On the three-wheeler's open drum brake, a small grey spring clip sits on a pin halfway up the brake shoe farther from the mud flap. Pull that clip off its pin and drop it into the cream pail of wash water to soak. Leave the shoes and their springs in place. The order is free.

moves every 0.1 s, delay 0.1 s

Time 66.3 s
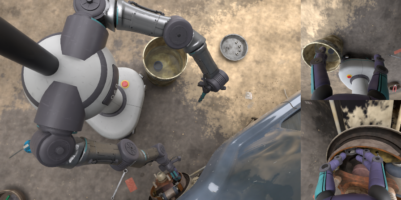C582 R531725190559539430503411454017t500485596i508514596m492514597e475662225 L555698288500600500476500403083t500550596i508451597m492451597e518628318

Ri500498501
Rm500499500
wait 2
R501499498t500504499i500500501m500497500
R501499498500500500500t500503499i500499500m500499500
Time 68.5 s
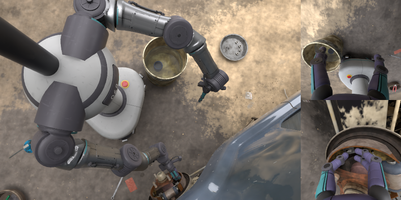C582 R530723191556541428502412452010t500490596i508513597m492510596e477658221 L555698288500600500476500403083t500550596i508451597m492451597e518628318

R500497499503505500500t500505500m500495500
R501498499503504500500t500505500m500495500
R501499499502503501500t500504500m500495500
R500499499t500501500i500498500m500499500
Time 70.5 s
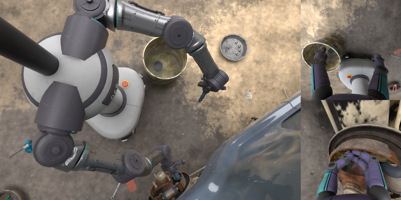C582 R531723190547552429499420440000t500499594i508508595m492504596e479654217 L555698288500600500476500403083t500550596i508451597m492451597e518628318

hold
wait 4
R500500500
R501500499
hold
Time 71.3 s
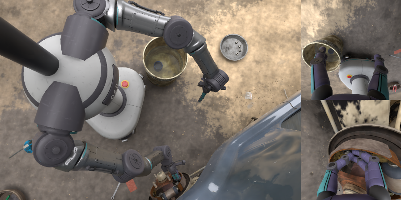C582 R531723190547552429499420440000t500499594i508508595m492504596e479654217 L555698288500600500476500403083t500550596i508451597m492451597e518628318

Rt500503499i500499500m500496499
hold
R500500499
hold
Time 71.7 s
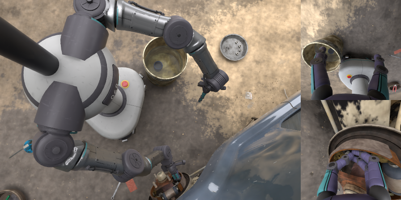C582 R531723190547552429499420440000t500500594i508507595m492504596e479654218 L555698288500600500476500403083t500550596i508451597m492451597e518628318

hold
Rm500496498
R500500499501500501500
R500500499503500502500
R500500499504500503500
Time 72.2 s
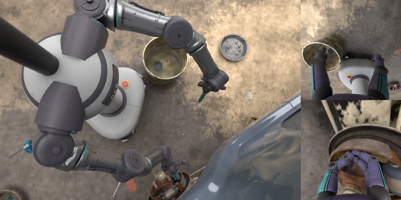C582 R531723190547553429500420440000t500500594i508507595m492503596e479654217 L555698288500600500476500403083t500550596i508451597m492451597e518628318

R500500499504500503500t500501500i500501500m500498499
Rt500502499i500499500m500496498
R500501500
hold
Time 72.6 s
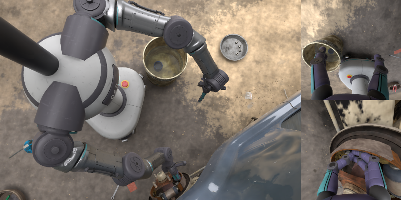C582 R531723190545558432502423436000t500501594i508507595m492504597e480652215 L555698288500600500476500403083t500550596i508451597m492451597e518628318

hold
R500501499
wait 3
R499499500t500503499i500498500m500495498
R499497501
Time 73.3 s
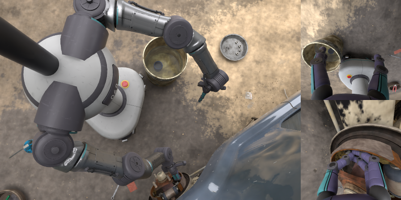C582 R531723190545558432502423436000t500501594i508508595m492503596e480653216 L555698288500600500476500403083t500550596i508451597m492451597e518628318

R499497502501500501500t500500499m500498499
R498497502502499501500t500496501i500499501m500501500
R498498502503499501500t500490501i500503501m500506500
R499499502t500494501i500500501m500503500
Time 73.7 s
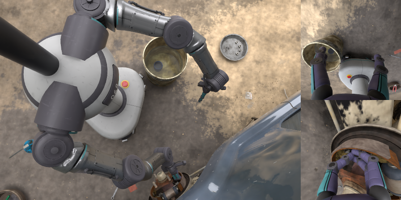C582 R531722191545559433503424435000t500500595i508507596m492503596e480650213 L555698288500600500476500403083t500550596i508451597m492451597e518628318

R499501502502499501500t500493501i500503501m500506501
R499501502502499501500t500497500i500501500m500502500
R500501502t500494500i500504500m500505500
R500502502t500492500i500507500m500507500
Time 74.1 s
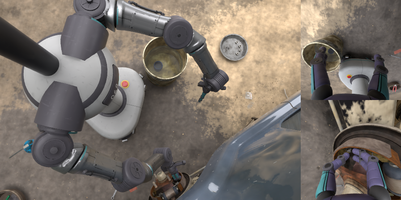C582 R530722192545562436505427432005t500492596i508508597m492508597e480649212 L555698288500600500476500403083t500550596i508451597m492451597e518628318

R500502501i500507500m500507500
R500502500
R501502500
R501501499
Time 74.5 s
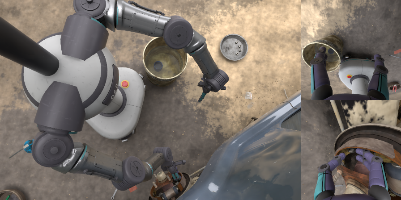C582 R530723192545562436505427432019t500484596i508514597m492514597e480650213 L555698288500600500476500403083t500550596i508451597m492451597e518628318

R501501498
R501501498
hold
R500501500
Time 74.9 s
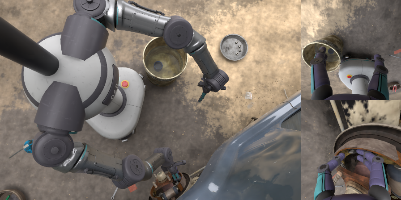C582 R531724192545562436505427432021t500483596i508516596m492516597e480651214 L555698288500600500476500403083t500550596i508451597m492451597e518628318

hold
R500501500
Ri500501500
Ri500502501
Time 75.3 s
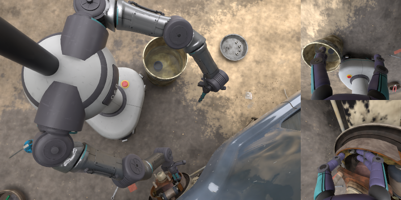C582 R531724192545562436505427432021t500483596i508516596m492516597e480652214 L555698288500600500476500403083t500550596i508451597m492451597e518628318

R500501499
hold
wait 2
R500501500
R499501500
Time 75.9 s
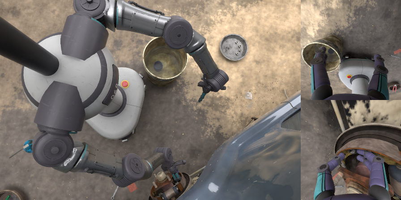C582 R531724192545562436505427432022t500483596i508516596m492516597e480652215 L555698288500600500476500403083t500550596i508451597m492451597e518628318

hold
hold
R499500500i500500501
hold
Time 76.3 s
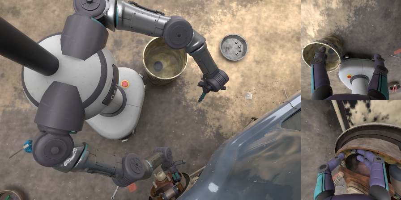C582 R530725192545562436505427432022t500483596i508517597m492516597e480652215 L555698288500600500476500403083t500550596i508451597m492451597e518628318

Ri500499500
R500500500
hold
Ri500499500
hold
Ri500498500
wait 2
R499500500i500497499
R499500501
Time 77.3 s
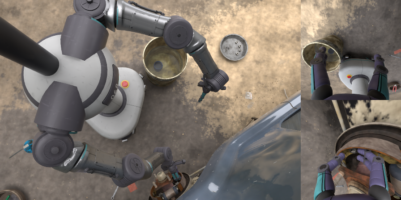C582 R530725192545562436505427432022t500483596i508518597m492516597e480652215 L555698288500600500476500403083t500550596i508451597m492451597e518628318

hold
Ri500496499
R499500501
hold
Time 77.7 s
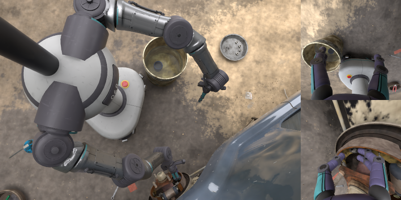C582 R530725192545562436505427432022t500483596i508518597m492516597e480652214 L555698288500600500476500403083t500550596i508451597m492451597e518628318

Ri500495498
hold
hold
Ri500494499
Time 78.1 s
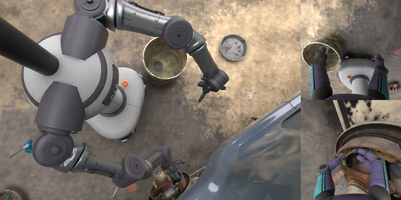C582 R530725193545562436505427432022t500483596i508518597m492516597e480652214 L555698288500600500476500403083t500550596i508451597m492451597e518628318

Ri500497500
Ri500501501
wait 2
R500499500i500501500
R500498501
R500496500
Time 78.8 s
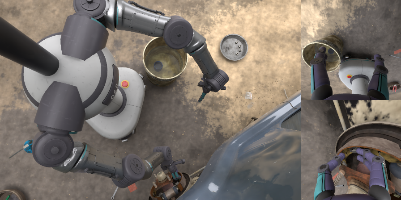C582 R530725193545562436505427432021t500483596i508516597m492516597e480652214 L555698288500600500476500403083t500550596i508451597m492451597e518628318

R500496499
R501498499
R501499499
R501500499
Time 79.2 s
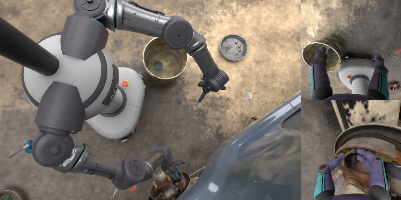C582 R530723192545562436505427432021t500483596i508516597m492516597e480651213 L555698288500600500476500403083t500550596i508451597m492451597e518628318

R500501499
R500502500
R500502501
hold
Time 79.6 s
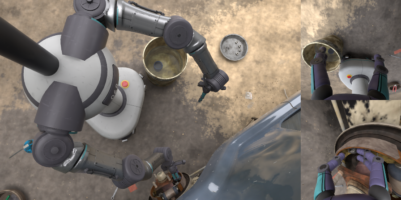C582 R530724192545562436505427432021t500483596i508516597m492516597e480651214 L555698288500600500476500403083t500550596i508451597m492451597e518628318

R500501500
R500501499
R500501499
R500501499
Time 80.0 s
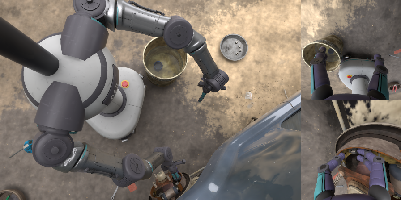C582 R530724192545562436505427432022t500483596i508517597m492516597e480652215 L555698288500600500476500403083t500550596i508451597m492451597e518628318

R500501499
hold
R500501499i500498500
hold
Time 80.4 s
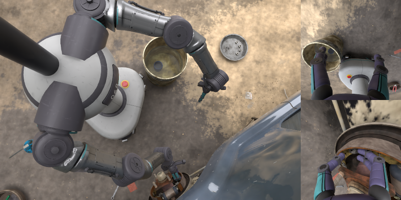C582 R530725192545562436505427432022t500483596i508518596m492516597e480652215 L555698288500600500476500403083t500550596i508451597m492451597e518628318

hold
Ri500497501
hold
Ri500496501
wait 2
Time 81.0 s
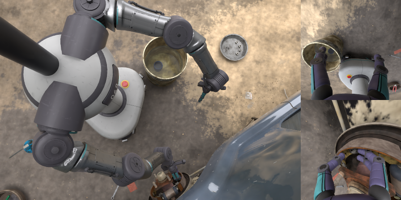C582 R530725192545562436505427432022t500483596i508518597m492516597e480652215 L555698288500600500476500403083t500550596i508451597m492451597e518628318

R501501498499499500500i500496500
R501501499498497499500i500495500
R501502499497497498500
R501502499496497497500
R501502499495497497500
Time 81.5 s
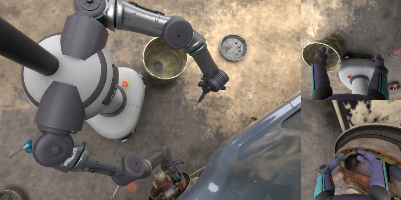C582 R530725192548560436506425434022t500483596i508517597m492516597e479653216 L555698288500600500476500403083t500550596i508451597m492451597e518628318

R501502499494497498500
R501502499494497498500
R501501499494497497500
Ri500495499
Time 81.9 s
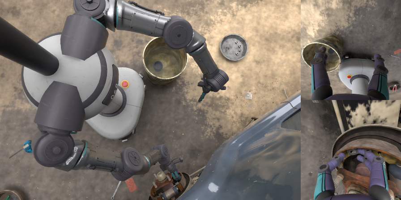C582 R531725192553551433505419442022t500483596i508517597m492516597e478657219 L555698288500600500476500403083t500550596i508451597m492451597e518628318

Ri500495499
hold
hold
hold
R501501500498498499500
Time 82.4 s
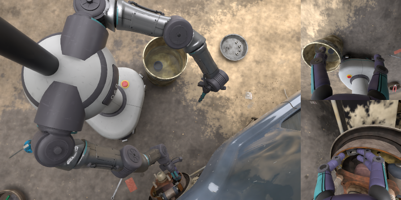C582 R531725191555548432504417445022t500483596i508516597m492516597e477658220 L555698288500600500476500403083t500550596i508451597m492451597e518628318

R501501499496496498500
R501501498496496498500
R501501498496496498500
R501501498496495498500
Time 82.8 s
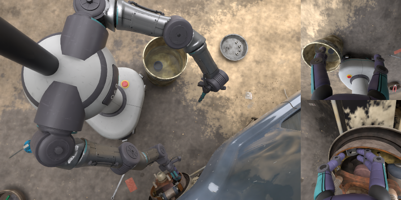C582 R531726191560542432504414450022t500483596i508516596m492516597e476660222 L555698288500600500476500403083t500550596i508451597m492451597e518628318

R501501498497495498500
hold
R501500499i500495501
hold
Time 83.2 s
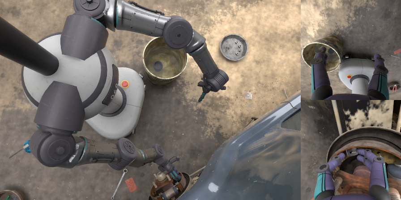C582 R531726191564538433504412454022t500483596i508517596m492516597e473663226 L555698288500600500476500403083t500550596i508451597m492451597e518628318

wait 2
Rt500503500i500499500m500497500
Rt500505500i500500501m500495500
hold
Rt500505500i500501501m500495500
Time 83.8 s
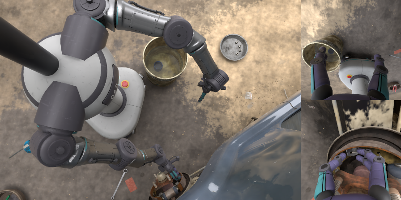C582 R531726191564538433504412454018t500486596i508517596m492514597e473663225 L555698288500600500476500403083t500550596i508451597m492451597e518628318

Rt500501500i500499501m500499500
Rt500504498i500496500m500497499
hold
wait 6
R501499499
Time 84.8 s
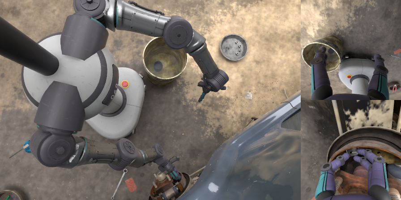C582 R531726191564538433504412453010t500491594i508517596m492509596e473663225 L555698288500600500476500403083t500550596i508451597m492451597e518628318

R501498499
hold
R501498499
hold
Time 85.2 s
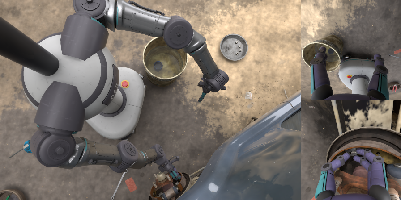C582 R531726191564539433505412453009t500492594i508516596m492509596e474662224 L555698288500600500476500403083t500550596i508451597m492451597e518628318

hold
hold
hold
R501499499
hold
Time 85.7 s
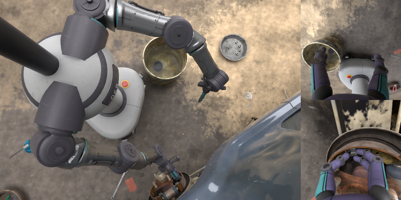C582 R531725191564539434505412453009t500491594i508515596m492509596e475661223 L555698288500600500476500403083t500550596i508451597m492451597e518628318

R500498499
hold
R501498499
Rt500502500i500498500m500498500
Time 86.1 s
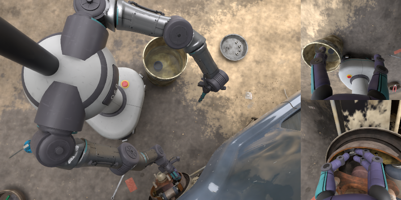C582 R531725190564539434505412453008t500492594i508513596m492509596e475661222 L555698288500600500476500403083t500550596i508451597m492451597e518628318

Rt500501500i500499500m500499500
hold
hold
hold
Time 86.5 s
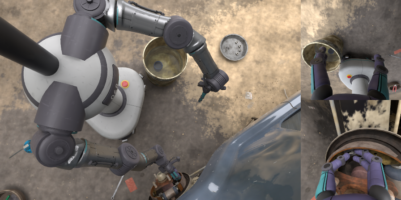C582 R531725190564539434505412453006t500492594i508512596m492508596e475660222 L555698288500600500476500403083t500550596i508451597m492451597e518628318

R499499501t500498501i500500501m500502500
R499499501501501501500t500494502i500503501m500506501
R499499502503502502500t500491502i500504501m500508501
R499498502505504503500
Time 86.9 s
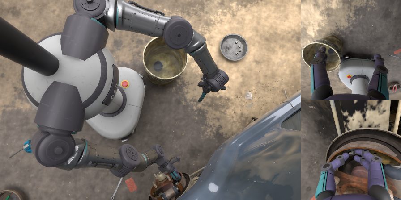C582 R531725191563540433505412452012t500489595i508513596m492511596e476659221 L555698288500600500476500403083t500550596i508451597m492451597e518628318

R500498501507505504500
R500498502508505504500
R500499502507505504500
R500499501507505504500
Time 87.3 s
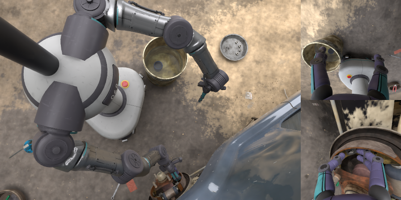C582 R531724192556550434506418443021t500483596i508516597m492516597e478655217 L555698288500600500476500403083t500550596i508451597m492451597e518628318

R500498501507505504500
R500498501507505504500
R501499501507505503500
R501499499505504502500
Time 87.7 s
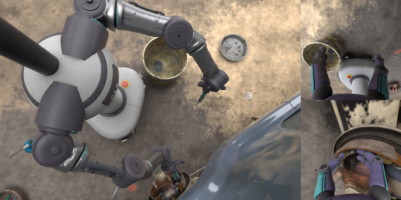C582 R531724192547560436506425434021t500483596i508516597m492516597e480652214 L555698288500600500476500403083t500550596i508451597m492451597e518628318

R501500498
R500501499500500500500
hold
R500501500
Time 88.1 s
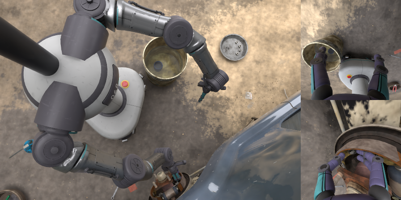C582 R531724192545563437505427432021t500483596i508515597m492516597e480651214 L555698288500600500476500403083t500550596i508451597m492451597e518628318

R500502500i500502500
hold
R499501500
Ri500501501
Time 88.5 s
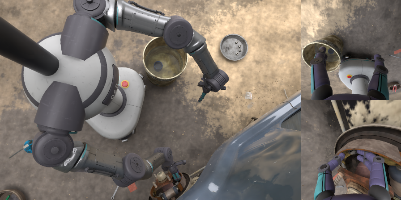C582 R531724192545563437505427432022t500483596i508516596m492516597e480652215 L555698288500600500476500403083t500550596i508451597m492451597e518628318

R499500501
hold
hold
R499500501
hold
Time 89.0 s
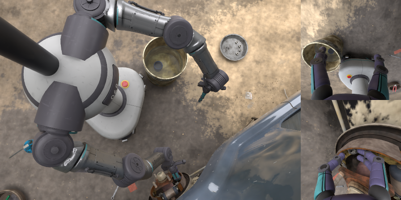C582 R531725192545563437505427432022t500483596i508517597m492516597e480652215 L555698288500600500476500403083t500550596i508451597m492451597e518628318

Ri500499500
Ri500498500
R500500501
Ri500497499
hold
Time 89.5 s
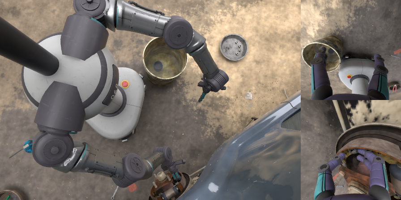C582 R530725192545563437505427432023t500483596i508518598m492516597e480652215 L555698288500600500476500403083t500550596i508451597m492451597e518628318

hold
Ri500496499
hold
Ri500495499
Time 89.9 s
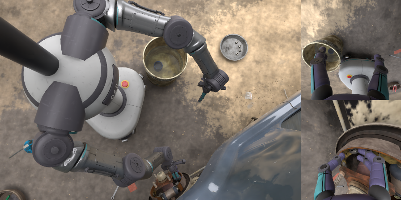C582 R530725193545563437505427432023t500483596i508518597m492516597e480652215 L555698288500600500476500403083t500550596i508451597m492451597e518628318

hold
Ri500494498
R500500500499499500500
R500500499498499499500i500493498
R501501499497498498500
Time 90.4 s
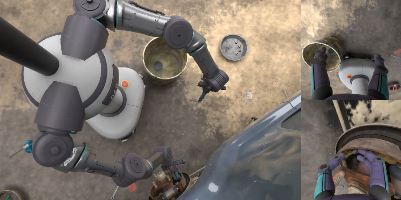C582 R530725192546562436505427432023t500483596i508518597m492516597e480652215 L555698288500600500476500403083t500550596i508451597m492451597e518628318

R501502499496497498500
R500502499495497498500
R500501499494497498500i500493499
R500501499494496497500
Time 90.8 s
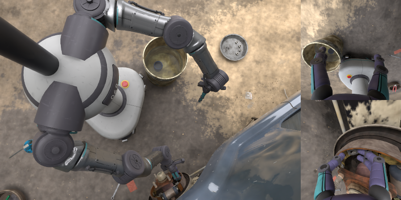C582 R531725192549558435506423436022t500483596i508518597m492516597e479654217 L555698288500600500476500403083t500550596i508451597m492451597e518628318

R500501499494497497500
R500501499496498498500
Ri500493498
hold
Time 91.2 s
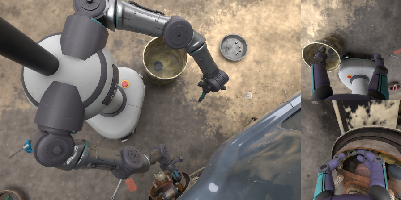C582 R531725192554550432505418443022t500483596i508517597m492516597e478657220 L555698288500600500476500403083t500550596i508451597m492451597e518628318

hold
Rt500499500i500492498
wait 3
R500499499i500492497
R500498499
R499497499
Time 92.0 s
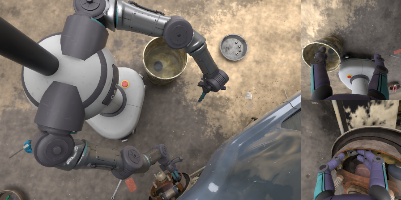C582 R531725192555549433505417444022t500483596i508516597m492516597e478657219 L555698288500600500476500403083t500550596i508451597m492451597e518628318

R499496500
R498497502498500500500t500501500i500500501
R496498503497499500500t500499500i500506502m500502500
R495499505496498500500t500498500i500508502m500503500
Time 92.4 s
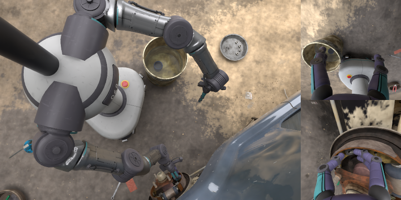C582 R531724192555549432505417444019t500482596i508510594m492516597e479655218 L555698288500600500476500403083t500550596i508451597m492451597e518628318

R496499506494497500500t500499500i500506501m500501500
R497499507492496501500t500496500i500507500m500504500
R497499506491496501500t500499500i500503500m500501500
R499499504492496501500t500496500i500505500m500505500
